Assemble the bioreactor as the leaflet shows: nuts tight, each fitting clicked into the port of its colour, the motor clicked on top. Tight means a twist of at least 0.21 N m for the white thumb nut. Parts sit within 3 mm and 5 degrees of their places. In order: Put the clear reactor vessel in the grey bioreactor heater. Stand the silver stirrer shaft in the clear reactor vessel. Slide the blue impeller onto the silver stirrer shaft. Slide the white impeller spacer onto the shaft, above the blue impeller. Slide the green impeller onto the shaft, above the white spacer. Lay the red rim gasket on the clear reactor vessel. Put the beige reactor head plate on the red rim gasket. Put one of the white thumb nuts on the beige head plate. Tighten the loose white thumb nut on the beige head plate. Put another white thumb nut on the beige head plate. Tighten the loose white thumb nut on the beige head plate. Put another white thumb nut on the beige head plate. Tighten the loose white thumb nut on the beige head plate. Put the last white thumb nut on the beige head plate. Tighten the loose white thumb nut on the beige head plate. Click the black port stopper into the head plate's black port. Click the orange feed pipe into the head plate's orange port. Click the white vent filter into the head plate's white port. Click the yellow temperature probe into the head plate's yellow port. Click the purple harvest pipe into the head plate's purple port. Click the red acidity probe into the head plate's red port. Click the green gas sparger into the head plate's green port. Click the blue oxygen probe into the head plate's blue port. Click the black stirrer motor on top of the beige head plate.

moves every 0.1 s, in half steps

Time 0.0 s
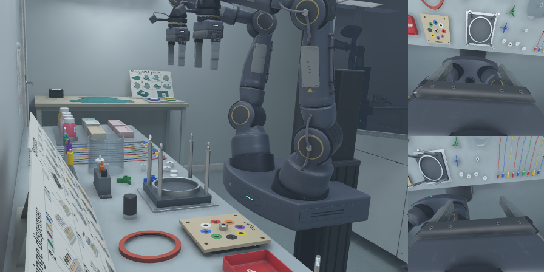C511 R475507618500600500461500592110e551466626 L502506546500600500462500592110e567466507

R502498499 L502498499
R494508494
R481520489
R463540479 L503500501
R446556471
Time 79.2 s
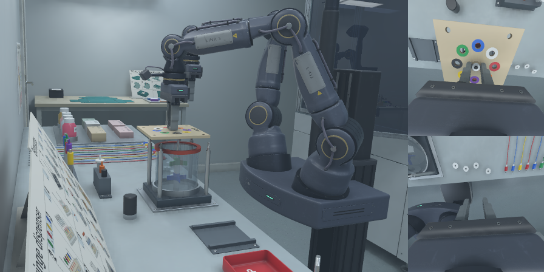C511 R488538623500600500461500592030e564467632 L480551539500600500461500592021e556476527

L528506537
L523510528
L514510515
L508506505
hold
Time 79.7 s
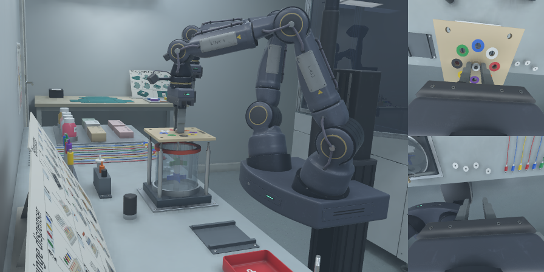C511 R488538623500600500461500592030e564467632 L484554545500600500461500592021e558474529

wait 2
L502500499
L502504499
L502508499
L503508498
L504508500
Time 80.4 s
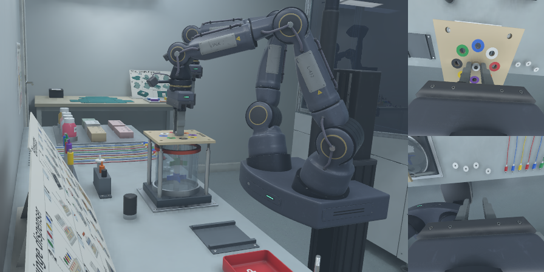C511 R488538623500600500461500592030e564467632 L484556545500600500461500592021e558475529

L504508500
L502508499
L502506499
L502506499
L504508500
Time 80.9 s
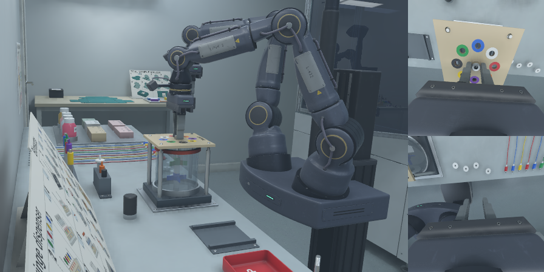C511 R488538623500600500461500592030e564467632 L484559545500600500461500592021e557475530

L504508500
L502508499
L502508499
L502512499
L502516499
L502498499
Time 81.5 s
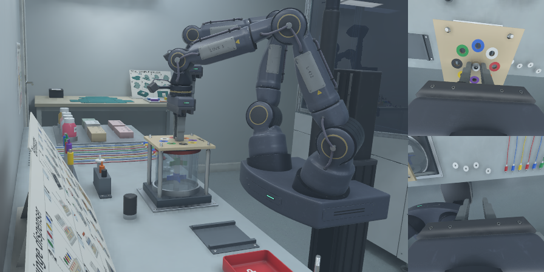C511 R488538623500600500461500592030e564466633 L484560545500600500461500592022e557475530

hold
hold
hold
hold
hold
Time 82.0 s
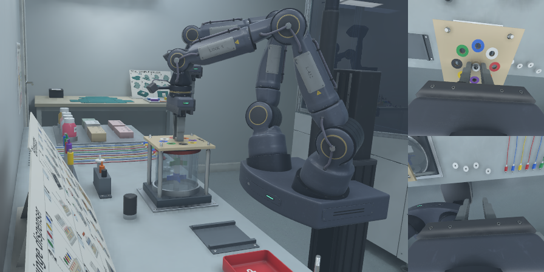C511 R488538623500600500461500592030e564467632 L484560545500600500461500592021e557475530

hold
L502500499
L503504501501498502500
L504506500
L503504498500500500500
L502504499
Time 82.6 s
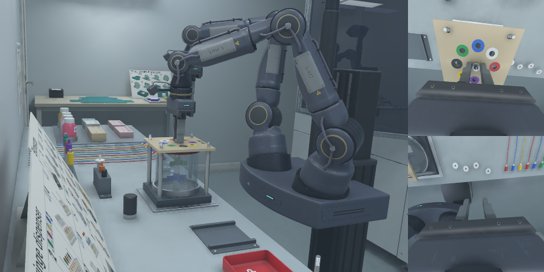C511 R488538623500600500461500592030e564467632 L484562545500600500461500592021e556475530

L502502499
hold
hold
L503500498500500500514
L503500498500500500512
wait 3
L503500501
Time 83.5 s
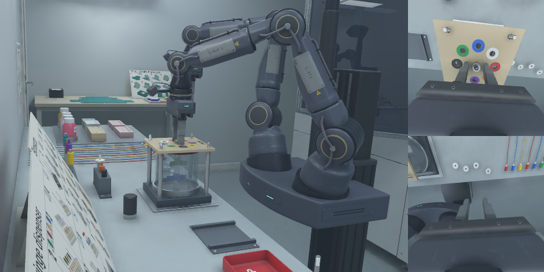C511 R488538623500600500461500592030e564467632 L484562545500600500461500592033e556476530

hold
hold
hold
R498516504500500500512 L502480499
R491538508 L503462498
R483566514 L511454491
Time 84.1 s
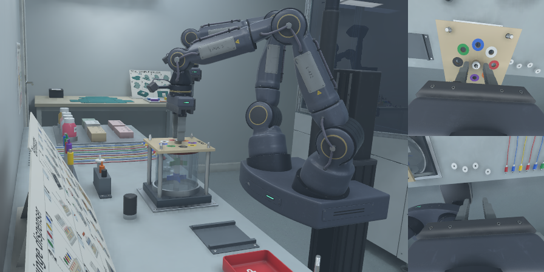C511 R486542624501600500461500592030e562467634 L484558545500600500461500592033e557475529

R476584518 L522456479
R474594522 L539462456
R474596522 L559468436
R474598519 L569472422
R476594518 L570478424
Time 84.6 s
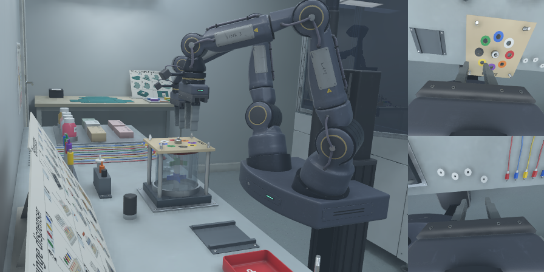C511 R479567629501600500461501592042e546470642 L495549532500600500461500592033e570469520

R474598519 L572482420
R475596521 L571484421
R479590518 L571484421
R483578514e441540533 L571484421
R488558508 L572484420
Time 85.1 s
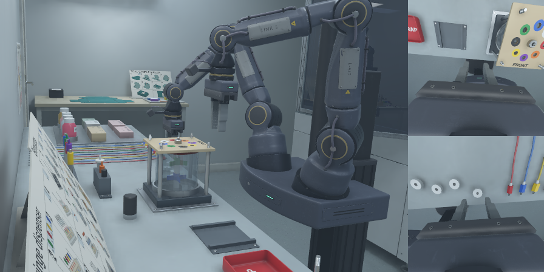C511 R472593634501600500461501592042e526480652 L514544511499600500461499592033e590466506

R498536504 L572486423
R502514499 L572488423
L571488421
L572488420
L571488421
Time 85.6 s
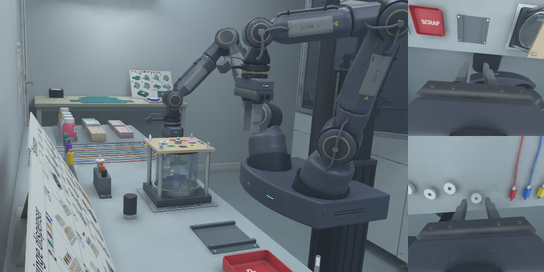C511 R472598634501600500461500592042e522483654 L533541490500600500461499592033e610470495

R501500502 L571488421
L568490425e560526478
L564492430
L559492436
L544492453
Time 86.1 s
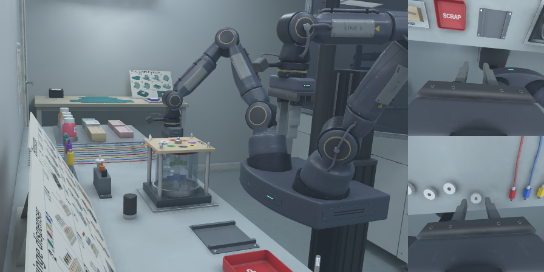C511 R472598634500600500461500592042e522483654 L550539470500600501461499592033e626476490

L527494471
L513496487
L505498497
hold
R502498499
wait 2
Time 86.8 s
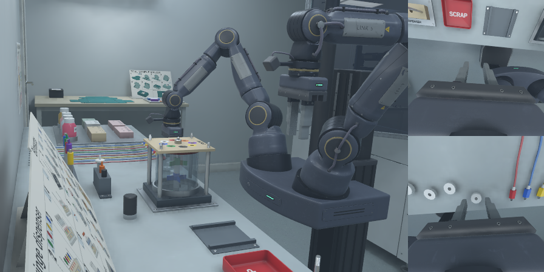C511 R472598634500600500461500592042e522483654 L554538466500600500461500592033e628477490

L501500502
hold
L501500502
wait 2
R501512502
R501526502
R501530502
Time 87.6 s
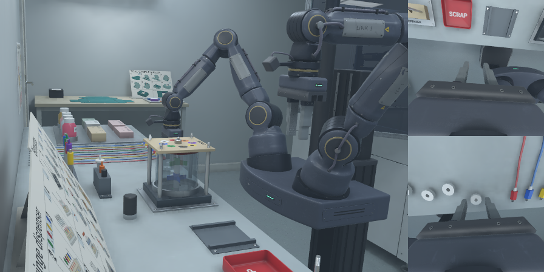C511 R472601634500600500461500592042e520484655 L554538466500600500461500592033e628477490

R503524501
R502514499
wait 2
R503498501
R503498501500500500460
R503498501500500500460
